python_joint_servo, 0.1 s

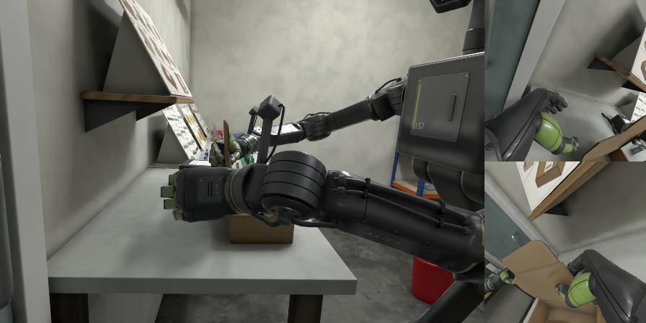R joints 56 46 -68 87 130 -19 13, 581 -82 992, -3 95 -30, 100 4 2, 2, tips 20 33 123, 21 50 125, 6 50 125, -12 48 122, -27 48 108. L joints 40 34 -22 76 93 -50 25, 622 174 997, 4 -93 -36, -100 -4 1, 62, tips 15 -8 124, 21 -85 125, 4 -85 125, -12 -86 122, -27 -88 109. Torso joints 432. Base. Camera 592 681 1144, -7 -98 -19, -100 6 5
right.servo_j([0.977, 0.808, -1.183, 1.511, 2.265, -0.325, 0.232])
right.gripper.move(0.002)
right.move_thumb(0.020, 0.033, 0.123)
right.move_index(0.021, 0.050, 0.125)
right.move_middle(0.006, 0.050, 0.125)
right.move_ring(-0.012, 0.048, 0.122)
right.move_little(-0.027, 0.048, 0.108)
left.servo_j([0.690, 0.600, -0.392, 1.320, 1.629, -0.869, 0.431])
left.gripper.move(0.062)
left.move_thumb(0.015, -0.008, 0.124)
left.move_index(0.021, -0.085, 0.125)
left.move_middle(0.004, -0.085, 0.125)
left.move_ring(-0.012, -0.086, 0.122)
left.move_little(-0.027, -0.088, 0.109)
torso.move(0.432)
base.move(0.000, 0.000, 0.000)

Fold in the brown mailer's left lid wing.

right.servo_j([0.967, 0.803, -1.196, 1.505, 2.259, -0.324, 0.229])
right.gripper.move(0.000)
right.move_thumb(0.020, 0.067, 0.106)
right.move_index(0.019, 0.031, 0.115)
right.move_middle(0.005, 0.041, 0.120)
right.move_ring(-0.011, 0.043, 0.120)
right.move_little(-0.027, 0.047, 0.108)
left.servo_j([0.671, 0.540, -0.399, 1.324, 1.613, -0.812, 0.440])
left.move_index(0.021, -0.086, 0.125)
left.move_middle(0.005, -0.085, 0.125)
left.move_ring(-0.012, -0.086, 0.121)
left.move_little(-0.027, -0.087, 0.109)
